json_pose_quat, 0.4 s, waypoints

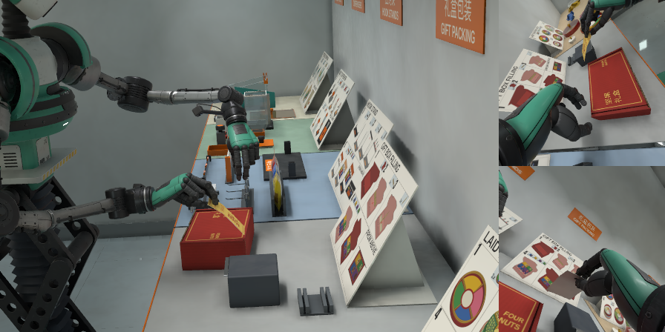R 452 -93 184, 85 3 -53, 53 2 85, 0, tips 15 42 124, 24 52 126, 6 54 125, -10 43 56, -22 42 51. L 493 194 172, 0 0 -100, -33 94 0, 36, tips 15 -21 124, 23 -72 125, 7 -72 126, -10 -40 66, -21 -39 60. Base. Camera 676 -1645 697, -8 96 -26, 100 7 -6
{"right": {"position": [0.452, -0.093, 0.184], "rotation": [0.337, 0.609, 0.629, 0.348], "gripper": 0.000, "thumb": [0.015, 0.042, 0.124], "index": [0.024, 0.052, 0.126], "middle": [0.006, 0.054, 0.125], "ring": [-0.010, 0.043, 0.056], "little": [-0.022, 0.042, 0.051]}, "left": {"position": [0.493, 0.194, 0.172], "rotation": [0.002, 0.169, -0.986, 0.000], "gripper": 0.036, "thumb": [0.015, -0.021, 0.124], "index": [0.023, -0.072, 0.125], "middle": [0.007, -0.072, 0.126], "ring": [-0.010, -0.040, 0.066], "little": [-0.021, -0.039, 0.060]}, "base": [0.000, 0.000, 0.000]}

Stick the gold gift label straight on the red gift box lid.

{"right": {"position": [0.436, 0.006, 0.175], "rotation": [0.347, 0.610, 0.618, 0.353], "thumb": [0.016, 0.053, 0.121], "index": [0.022, 0.046, 0.124], "middle": [0.005, 0.050, 0.123], "little": [-0.021, 0.041, 0.052]}, "left": {"position": [0.493, 0.193, 0.172], "thumb": [0.015, -0.022, 0.124], "middle": [0.007, -0.072, 0.125]}}
